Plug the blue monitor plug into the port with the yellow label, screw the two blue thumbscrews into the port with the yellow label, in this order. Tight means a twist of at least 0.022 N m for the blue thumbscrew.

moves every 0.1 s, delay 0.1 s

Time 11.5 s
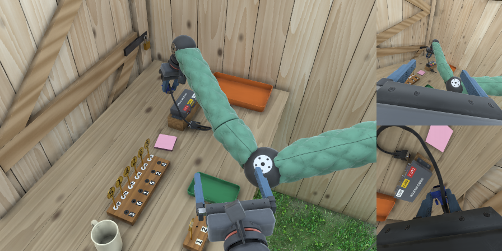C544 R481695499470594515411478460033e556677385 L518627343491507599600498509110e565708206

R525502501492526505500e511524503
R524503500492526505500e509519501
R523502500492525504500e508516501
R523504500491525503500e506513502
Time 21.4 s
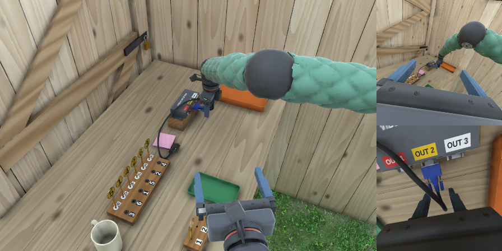C544 R521725498499600501541500591046e549603394 L518627343491507599600498509110e565708206

hold
hold
R501499500
R500499501
R498499502
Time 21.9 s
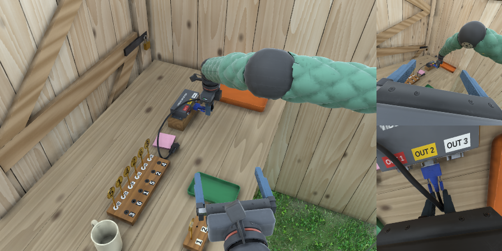C544 R521725498499600501541499591018e549602394 L518627343491507599600498509110e565708206

R496498503
R495497503
R494497503
R496498503
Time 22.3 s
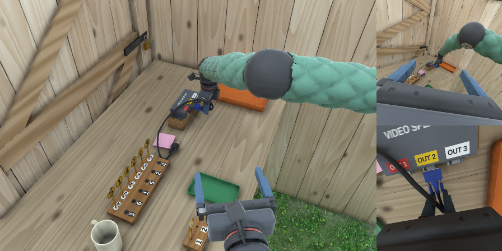C544 R519724499499600501541499591018e549603395 L518627343491507599600498509110e565708206

R497498503
R497498502
R498498502
hold
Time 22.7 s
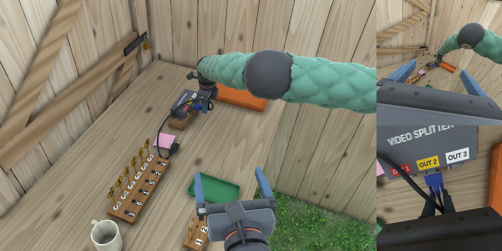C544 R517724500500600501541500591018e549604395 L518627343491507599600498509110e565708206

hold
R500499501500500501528
R502500500
hold
R502499500
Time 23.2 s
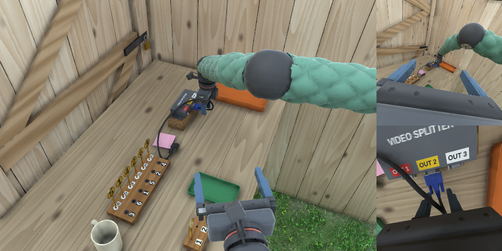C544 R517724500499600501541500591046e549604395 L518627343491507599600498509110e565708206

R498496502
R494493504
R490494502e499507506
R489496499e499507504
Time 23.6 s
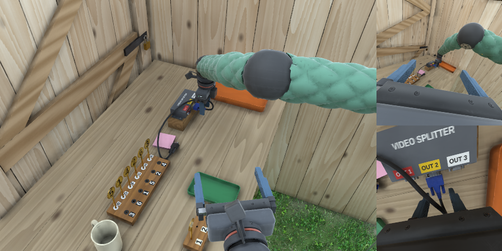C544 R516723501499600501541500591046e549604396 L518627343491507599600498509110e565708206

R493499497
R498502496
R500507497
R500513498
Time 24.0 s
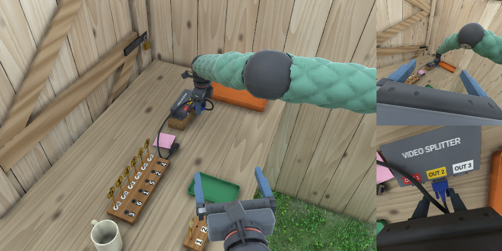C544 R512722500499600501541499591047e549604395 L518627343491507599600498509110e565708206

R500517498
R500519498e498517509
R500519498
R501518499
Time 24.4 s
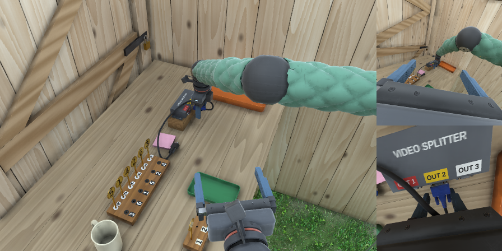C544 R512729500499600501541499591047e548608397 L518627343491507599600498509110e565708206

R504511507
R506504514
R506499514
R505496508
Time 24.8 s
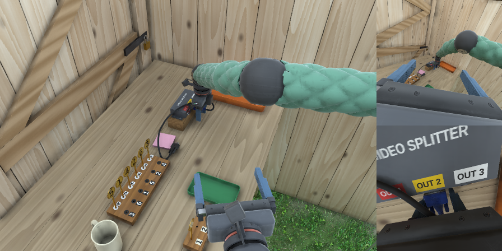C544 R513733503499600501541500591046e548612400 L518627342491507599600498509110e565708206

R504491504e500501507
R503485503e501496504 L502498501
R504480504
R504479504
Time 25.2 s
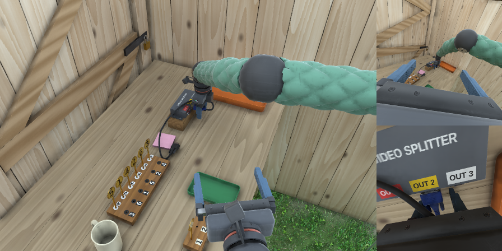C544 R513731504500600501541499591047e548609401 L518627343491507599600498509110e565708206

R504478504
R503479502
R501485495e500498497
R498493487e499502493
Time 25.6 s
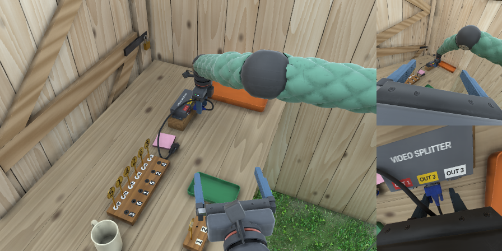C544 R513723504499600501541500591047e549605399 L518627343491507599600498509110e565708206

R497499487
R498504493 L500499500
R499508498
R499513498
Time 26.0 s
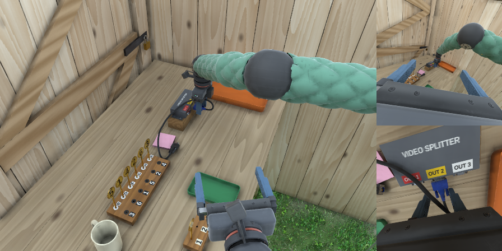C544 R513722500499600501541500591047e549604395 L518627343491507599600498509110e565708206

R499517498
R499518498e498516508
R500519499 L502499501
R500518498
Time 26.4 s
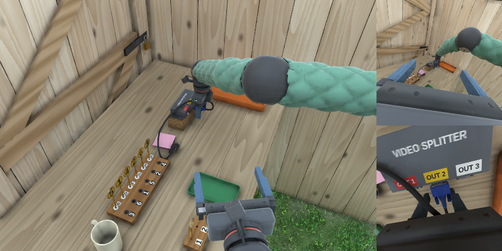C544 R512729500499600501541499591047e548608396 L518627343491507599600498509110e565708206

R500513498
L501498501
R500505497
hold
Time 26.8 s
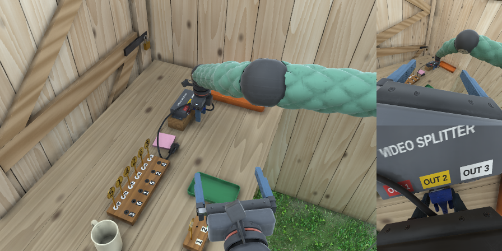C544 R512733500499600501541499591047e548611397 L518627343491507599600498509110e565708206

R501502499
R503502507
R506502514
R507499513e500507516
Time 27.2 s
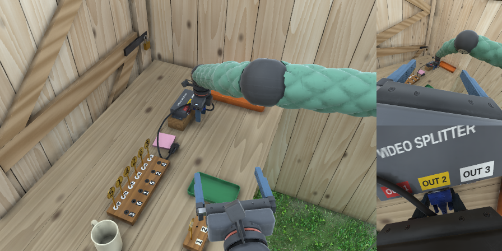C544 R512733501499600501541500591046e548611399 L518627343491507599600498509110e565708206

R505496508
R503490504 L503498501
R503484503
R504480504
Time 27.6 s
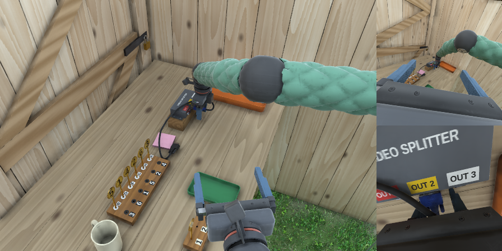C544 R513733504500600501541499591047e548611401 L518627343491507599600498509110e565708206

R504479504e501494504
R504478504
R503479504
R503484504
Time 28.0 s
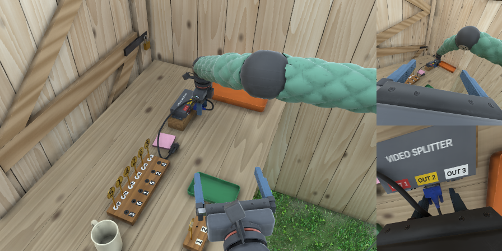C544 R513726504499600501541500591048e548606400 L518627343491507599600498509110e565707206

hold
R503494505
hold
R502493504
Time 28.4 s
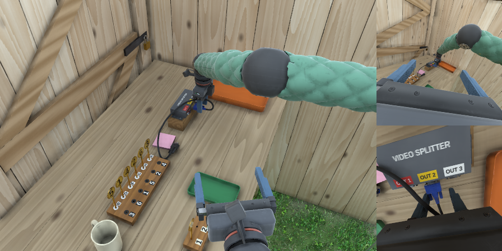C544 R514723504499600500541500591048e549605399 L518627343491507599600498509110e565707206

R502485503
R503474502e501494498
R502467500e502489496 L502498501
R501467495e502489493
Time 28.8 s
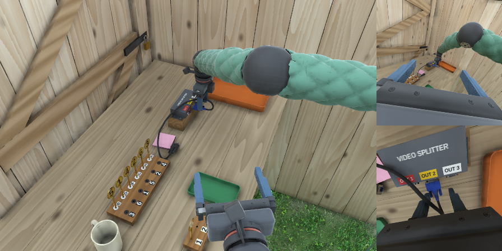C544 R514718504499600500541500591046e549601398 L518627343491507599600498509110e565708206

R500470494499504503500e503487494
R499474494498509507472e503487498 L500499501
R500486495497516511500e503489500 L501499502
R499495496497522515500e504487503
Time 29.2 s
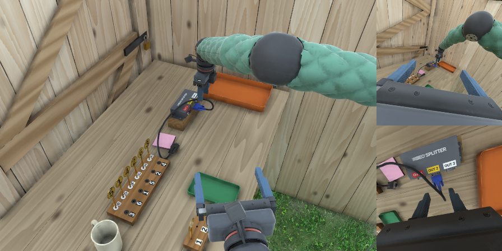C544 R514705502494600500547503588046e551592394 L518627343491507599600498509110e565708206

R500499496496525517500e504488504
R500498497496525517500e504488503 L502498501
R499498497497524516500
R499499497496525517500
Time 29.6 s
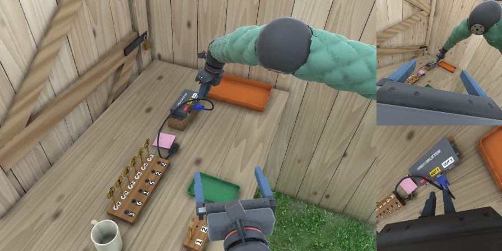C544 R513704499470596501572522566018e554584394 L518627343491507599600498509110e565708206

R500499497496524517500
R501498499497524517500
R501498499497525517500
R501498498496525517500
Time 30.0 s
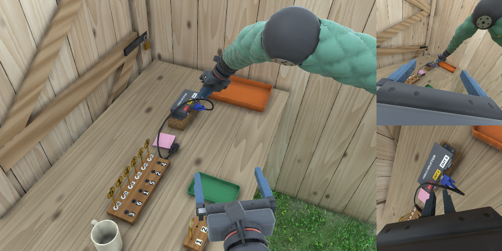C544 R512704498449585512583544535018e556579393 L518627343491507599600498509110e565708206

R502498498496524517500
R502498499496525517500
R502498500497525517500
R503498499497524517500
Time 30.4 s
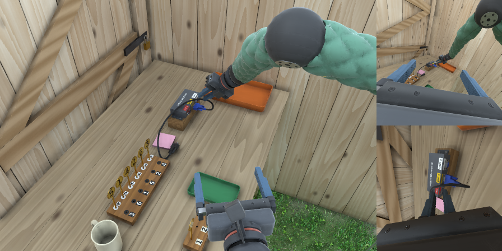C544 R512703497436571530575567500018e556578388 L518627343491507599600498509110e565708206

R503497499497524517500e498507487
R504500500497523516500e498506493
R503512501498515510500e494517497
R502526501e490529501
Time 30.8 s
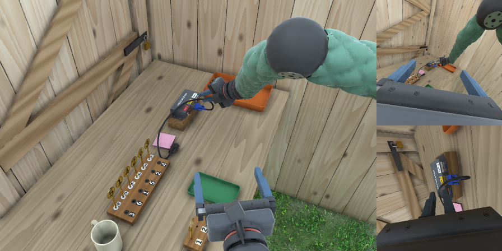C544 R513703497435556551550582473018e556580382 L518627343491507599600498509110e565708206

R501532501e489534504
R500530501e490532504
R501517501
R502504500
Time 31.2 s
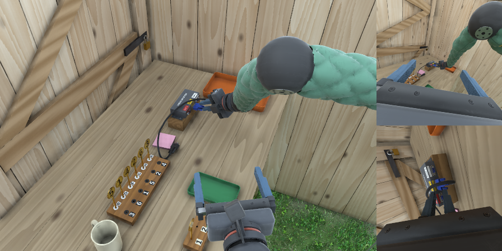C544 R513716497436555553547583470018e552591383 L518627343491507599600498509110e565708206

hold
hold
R501507501
R499514502
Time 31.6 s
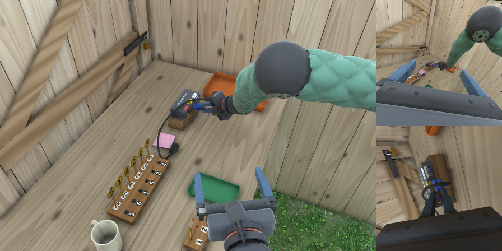C544 R513717497436555553547583471018e551592383 L518627343491507599600498509110e565708206

R498512502
R497506502
R497501502
R497498503
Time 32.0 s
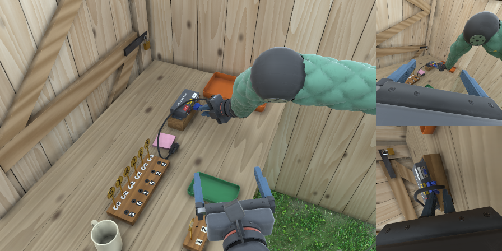C544 R512722497436555553547583471018e550597384 L518627343491507599600498509110e565708206

R498498502
hold
R501499501
hold
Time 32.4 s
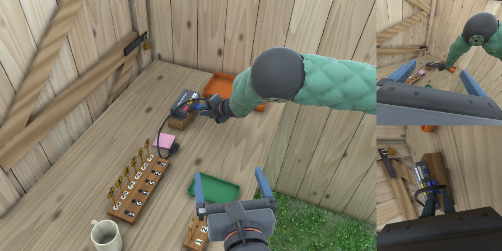C544 R511722498436555553547583471018e550597385 L518627343491507599600498509110e565708206

R501499501500500500482
hold
hold
hold
R501499500499500500500
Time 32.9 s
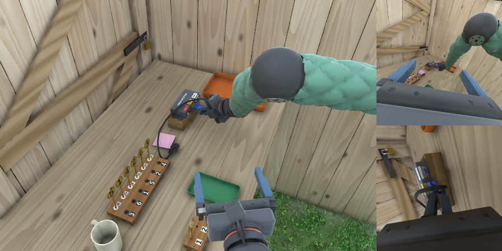C544 R511722498436555553547583471010e550597385 L518627343491507599600498509110e565708206

R501499500495500501500
R502499500492500502500
R502499501490500504500
R502499501489500504500e505485532
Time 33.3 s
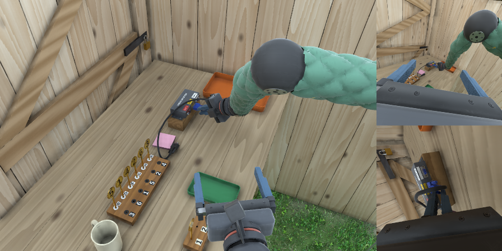C544 R511721498434557550545582466010e551593390 L518627343491507599600498509110e565708206

R502499501489500503500e504491525
R501499501490501503500e502497517
R501500501494501502500
hold
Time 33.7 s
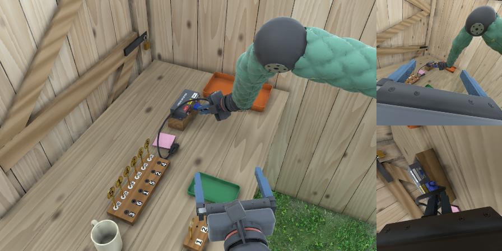C544 R511721498430559541540579453010e553587400 L518627343491507599600498509110e565708206

R501500501
hold
R501500501499500499510 L502498501
R501500501499500499508
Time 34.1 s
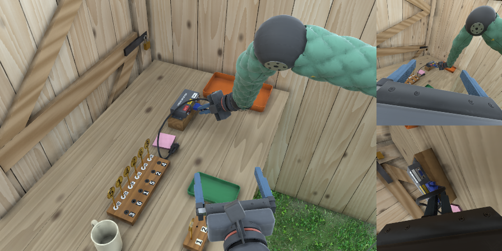C544 R511721498430559540539579452009e553587401 L518627343491507599600498509110e565708206

hold
hold
hold
hold
R502499500506496497500
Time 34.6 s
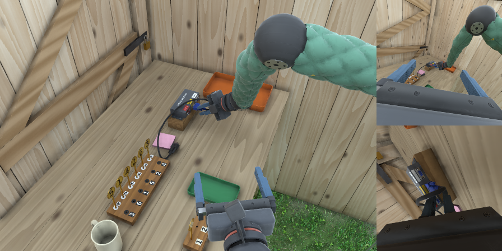C544 R511721498430560540540578452018e553586402 L518627343491507599600498509110e565708206

R502500500511491494500
R501500499513489493500
R501500501513489493500
R502500501513489493500
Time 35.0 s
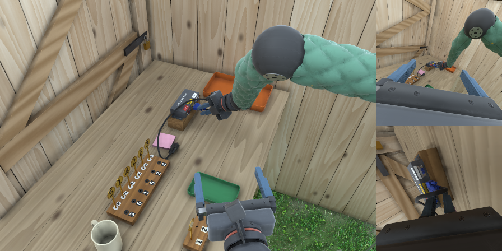C544 R511722498430560540550580467017e552592395 L518627343491507599600498509110e565708206

R502500501511490494500e494525481
R501500500507494496500
R501499500
hold
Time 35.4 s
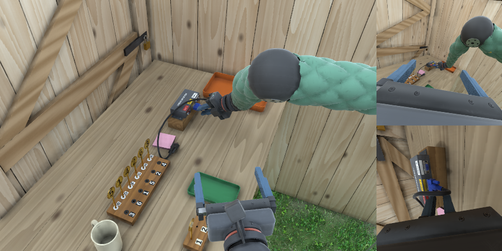C544 R511722497430560539560579487017e550599387 L518627343491507599600498509110e565707206

R502499501500500501483
hold
R501499501500500500500
hold
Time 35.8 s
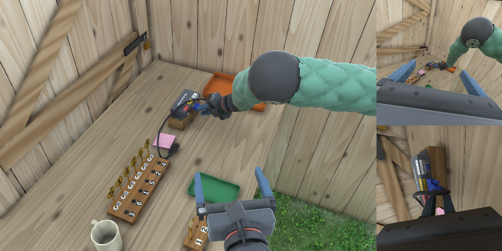C544 R511722497430559540560579488017e549600387 L518627343491507599600498509110e565708206

hold
hold
hold
hold
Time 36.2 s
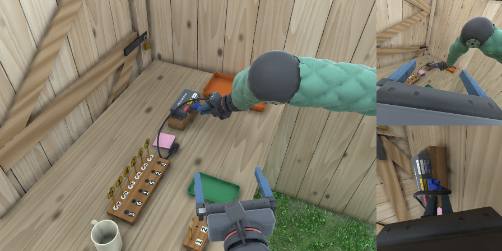C544 R511722498430559540560579488011e549600387 L518627343491507599600498509110e565708206

hold
hold
R502500501496503501500
R502499501493506503500
R501499501491507504500
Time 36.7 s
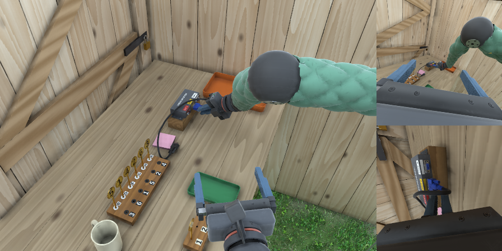C544 R511722497429559540559580486010e550599388 L518627343491507599600498509110e565708206

R501499501491507504500
R501500501494505502500
R501500501496504501500
R501500501496503501500
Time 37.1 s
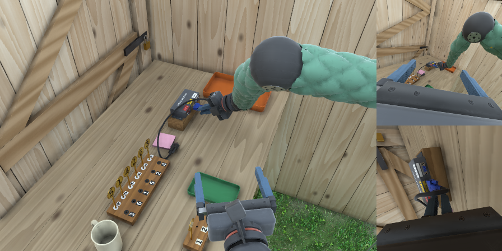C544 R511721497429559540552581473009e551594392 L518627343491507599600498509110e565708206

R501500501496503501500
R501500501497503501500
R501500501497503501500
R500500501494504502500
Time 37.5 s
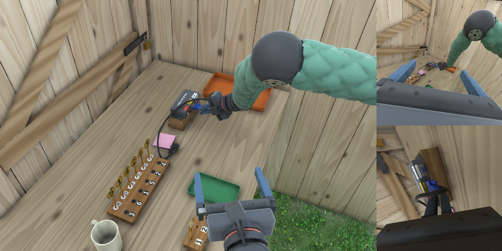C544 R511721497430559540549581467009e551592394 L518627343491507599600498509110e565708206

R500500502492506503500
R500500502492506503500
R500500502493505503500
R500500501496503502500
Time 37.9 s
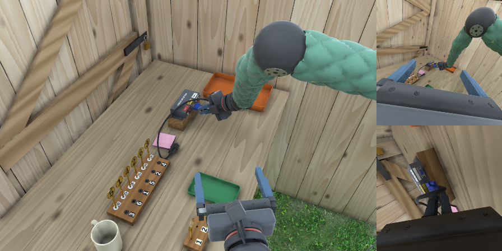C544 R511721498430559540542579456009e553588399 L518627343491507599600498509110e565708206

hold
hold
R501499500500500500500
hold
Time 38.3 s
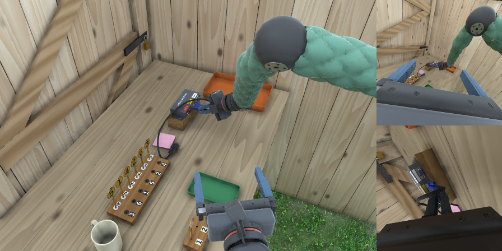C544 R511721498430559540539579453009e553587400 L518627343491507599600498509110e565708206

hold
hold
R501499501499500500510
R501499501499500500509
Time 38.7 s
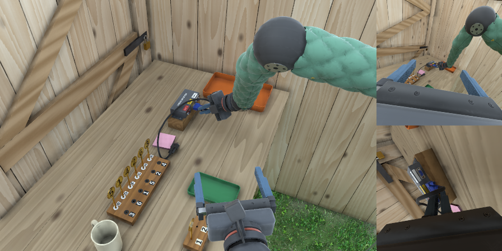C544 R511721498430558540539579453009e553587400 L518627343491507599600498509110e565708206

hold
hold
R502499500
R504499499
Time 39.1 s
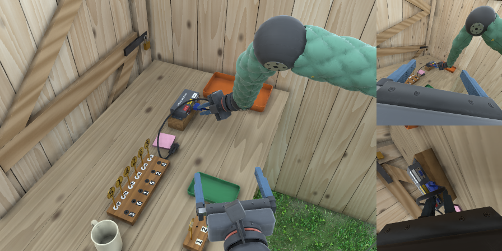C544 R511721498430559540539579452019e553587401 L518627343491507599600498509110e565708206

R506498498500500499500
R506491497
R504483496
R502473497500497500500
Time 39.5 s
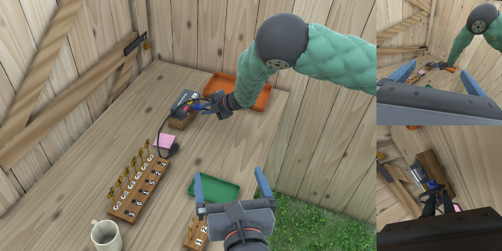C544 R513719496430559540540578452018e554585400 L518627343491507599600498509110e565708206

R500465498502493500500
R502463503504489499500e508481501
R504466508505485498500e506486507
R507474516507481498500e504494520
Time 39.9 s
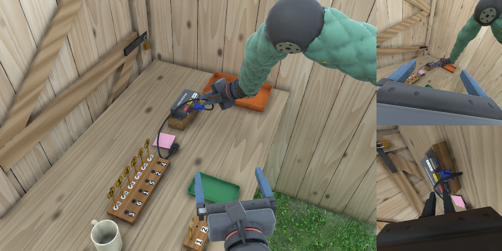C544 R513704496426559533546580461018e558575398 L518627343491507599600498509110e565708206

R510486522508478499500e501505531
R511498526508477498500e498516537
R511507525508477498500e491531529
R508519516506480499500e483550514
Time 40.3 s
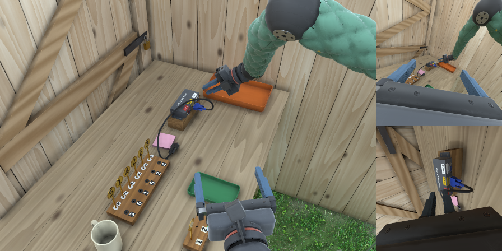C544 R517700506420559515557581489018e559574410 L518627343491507599600498509110e565708206

R505530506505486499500e484552509
R502533501503492500500e489542510
R502532500e490540505
R500526497e489540492
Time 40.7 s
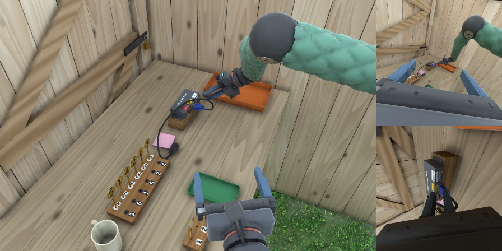C544 R518713509419559503559580504018e554592415 L518627343491507599600498509110e565708206

R497520494e491532488
R496513494e495520493
R496506497e497513496
R495502499e498508498
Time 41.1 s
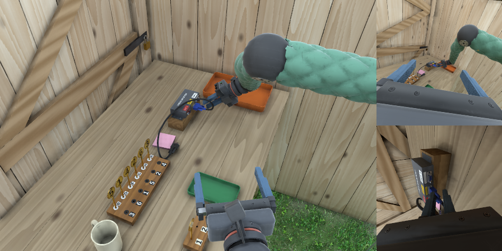C544 R516721506419559503559581504018e551603412 L518627343491507599600498509110e565708206

R495500501
R497499502
hold
hold
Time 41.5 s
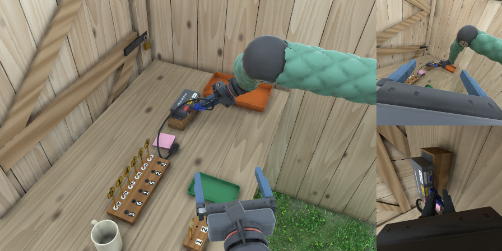C544 R514722506419559503559581504018e550604412 L518627343491507599600498509110e565707206

R501499500500500500482
hold
hold
hold
hold
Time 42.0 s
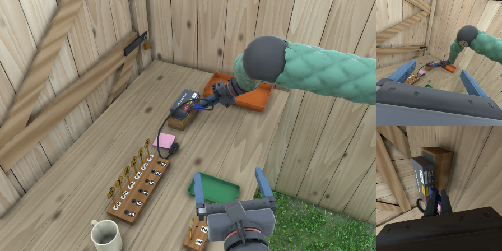C544 R514721506419559503559581504010e550604412 L518627343491507599600498509110e565707206

R502500501497500500500
R501500500493501502500
R501500500490501503500
R501501500489500503500e501509513
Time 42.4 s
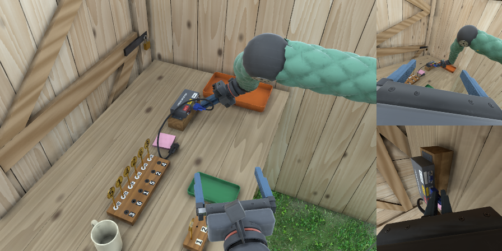C544 R514721506418557501557582501010e551604414 L518627343491507599600498509110e565707206

R501501501490500503500e498519506
R500501501490501503500e499517508
R500501500491501503500
R500500501491500503500
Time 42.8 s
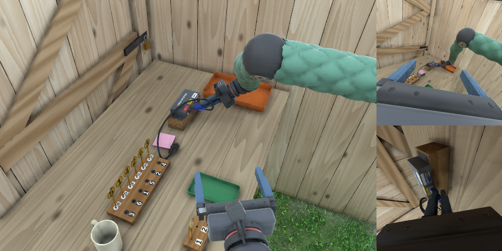C544 R514722506414551492551585488009e551607419 L518627343491507599600498509110e565708206

hold
R500500501498500500500
hold
R500500500
